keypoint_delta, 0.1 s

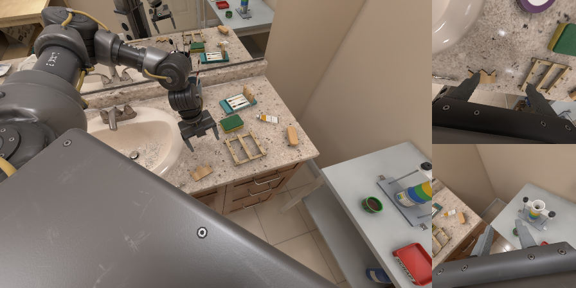R 541 369 146, 27 70 66, 93 0 -38, 45. L -44 586 381, 23 96 -12, 90 -17 40, 94. Base. Head 31 57. Camera 1547, 0 84 54, 100 0 0

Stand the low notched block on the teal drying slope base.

R500500500 L485511483492507486501486463 B500500500
